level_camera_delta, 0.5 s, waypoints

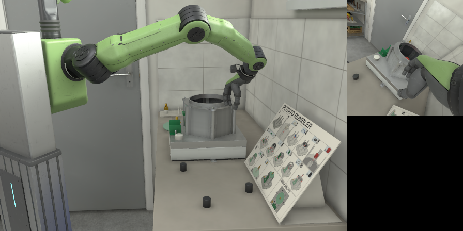R 224 333 1203, -6 100 -1, -31 -1 95, 42, tips 15 18 124, 24 75 125, 6 75 125, -10 40 66. Base. Camera 1360, -1 30 95, 100 2 0

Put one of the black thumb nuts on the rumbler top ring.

R530641367500527504499t500500500i500499500m500500500r500500500
